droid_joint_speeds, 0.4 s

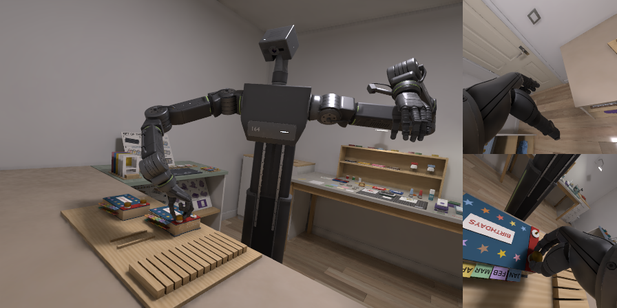R joints 57 54 -90 88 109 -72 -111, 384 -243 77, 1 0 -100, -70 72 0, 19, tips 14 25 104, 20 57 105, 5 57 105, -8 34 53, -18 34 47. L joints -48 82 72 133 80 -80 36, 396 361 419, 0 0 -100, -100 0 0, 81, tips 13 10 103, 18 -89 104, 3 -90 105, -11 -90 102, -24 -88 86. Torso joints 845. Base. Camera 1102 125 400, -95 -27 -12, -29 95 10

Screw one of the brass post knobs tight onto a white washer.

[-0.20, 0.46, 0.02, 0.44, 0.08, 1.13, 1.21, 0.95, -0.001, 0.003, -0.002, 0.000, -0.005, -0.003, 0.002, -0.004, -0.002, 0.000, 0.000, -0.004, 0.002, 0.003, -0.007, 0.00, 0.00, 0.00, 0.00, 0.00, 0.00, 0.00, 0.00, 0.000, 0.000, 0.000, 0.000, 0.000, 0.000, 0.000, 0.000, 0.000, 0.000, 0.000, 0.000, 0.000, 0.000, 0.000, 0.000, 0.000, 0.000, 0.000]
